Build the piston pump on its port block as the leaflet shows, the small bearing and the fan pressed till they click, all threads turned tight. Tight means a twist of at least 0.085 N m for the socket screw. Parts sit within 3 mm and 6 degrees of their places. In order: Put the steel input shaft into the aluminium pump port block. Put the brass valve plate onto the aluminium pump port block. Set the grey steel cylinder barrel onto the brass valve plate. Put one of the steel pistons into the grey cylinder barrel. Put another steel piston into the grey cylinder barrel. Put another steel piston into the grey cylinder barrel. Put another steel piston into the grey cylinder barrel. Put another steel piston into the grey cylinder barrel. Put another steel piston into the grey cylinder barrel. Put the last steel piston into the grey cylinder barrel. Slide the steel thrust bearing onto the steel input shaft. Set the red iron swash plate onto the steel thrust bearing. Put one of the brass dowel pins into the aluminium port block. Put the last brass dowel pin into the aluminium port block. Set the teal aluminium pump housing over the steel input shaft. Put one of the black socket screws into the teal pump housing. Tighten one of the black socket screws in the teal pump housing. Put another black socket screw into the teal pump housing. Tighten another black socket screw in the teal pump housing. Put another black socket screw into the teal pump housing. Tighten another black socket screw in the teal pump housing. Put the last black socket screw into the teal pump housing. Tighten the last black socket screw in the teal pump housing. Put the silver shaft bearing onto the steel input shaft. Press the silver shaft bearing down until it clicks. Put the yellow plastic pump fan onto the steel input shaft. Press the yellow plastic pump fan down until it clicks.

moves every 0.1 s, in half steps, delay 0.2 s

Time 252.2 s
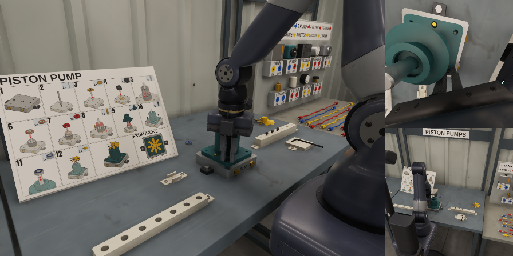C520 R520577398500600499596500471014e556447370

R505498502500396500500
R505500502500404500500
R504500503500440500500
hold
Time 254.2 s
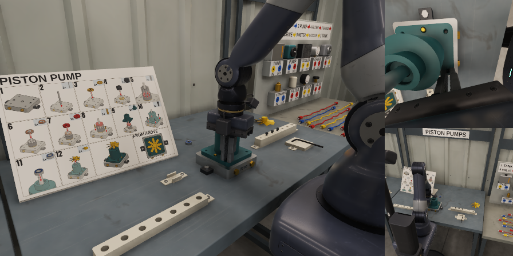C520 R520577399500600499575500434008e555447370

hold
hold
R502498499500500500510
R502498499500500500505
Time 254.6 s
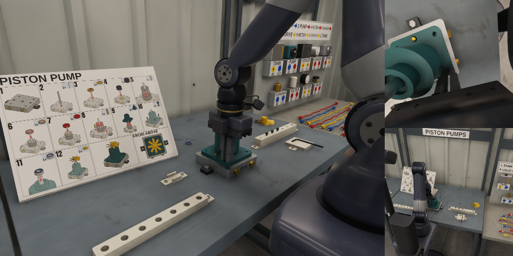C520 R520577399500600500563500422008e555447370

hold
R500500500
R500496500
R500476500
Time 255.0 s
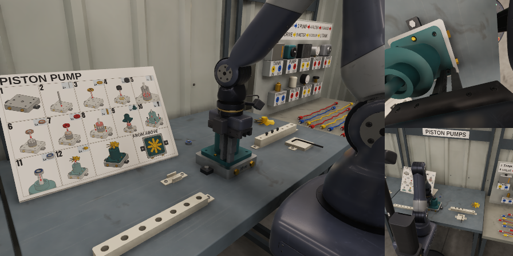C520 R520577399500600500562500422013e555447370

R503454501
R503442501
R502440499
R500440500
